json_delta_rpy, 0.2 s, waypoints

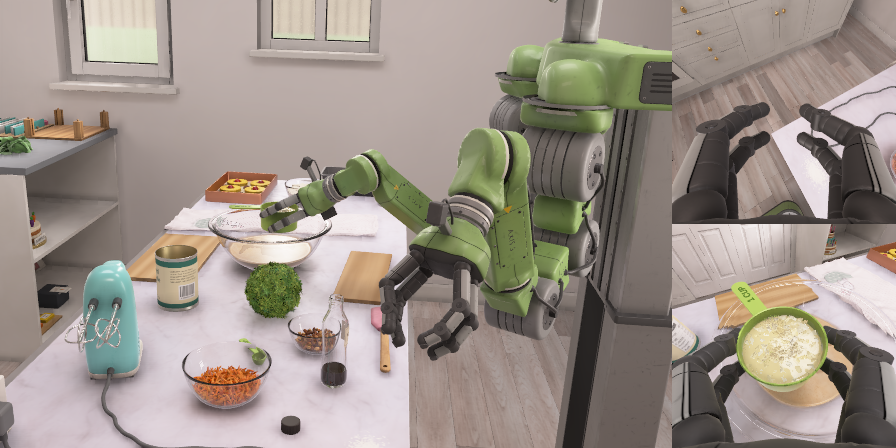R 597 -186 1051, 78 -33 -53, -39 -92 0, 78, tips 19 -49 147, 18 45 147, -18 44 147, -18 -47 146. L 305 580 1154, 36 61 -71, 86 -50 0, 31, tips 18 24 147, 18 -23 147, -18 -24 147, -18 23 147. Base. Camera 328 1319 1519, 9 -95 -30, -99 -10 3

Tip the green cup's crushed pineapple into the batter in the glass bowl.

{"right": {"position": {"x": -0.2, "y": -0.1, "z": 0.6}, "rotation": {"roll": -0.3, "pitch": -0.1, "yaw": 0.1}, "grip": 0.51, "thumb": {"thumb_x": 0.0, "thumb_y": 9.1, "thumb_z": -0.5}, "index": {"index_x": 0.0, "index_y": -17.6, "index_z": -2.0}, "middle": {"middle_x": 0.0, "middle_y": -16.5, "middle_z": -1.9}, "ring": {"ring_x": 0.0, "ring_y": 18.6, "ring_z": -2.0}}, "left": {"position": {"x": -0.3, "y": -0.4, "z": 0.3}, "grip": 0.24, "thumb": {"thumb_x": 0.0, "thumb_y": 0.1, "thumb_z": 0.0}, "index": {"index_x": 0.0, "index_y": 0.4, "index_z": 0.5}, "middle": {"middle_x": 0.0, "middle_y": -0.6, "middle_z": 0.2}, "ring": {"ring_x": 0.0, "ring_y": 0.3, "ring_z": 0.3}}, "base": {"forward": 0.3, "left": 0.4, "turn_left": 0.0}}
